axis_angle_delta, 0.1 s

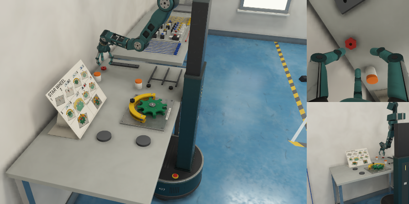R 575 -124 86, 6 1 -100, -61 79 -3, 71, tips 0 -44 152, 38 22 152, -38 22 152. Base. Camera -290 1673 1053, 21 -80 -56, -96 -27 2

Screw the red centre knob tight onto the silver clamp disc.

position: 1.7 -2.5 -1.7; rotation: 0.07 -0.86 -0.50 1.3; gripper: 7.2; thumb: 0.0 0.0 0.0; index: 0.1 0.0 0.0; middle: 0.0 0.0 0.0
base: 0.0 0.0 0.0
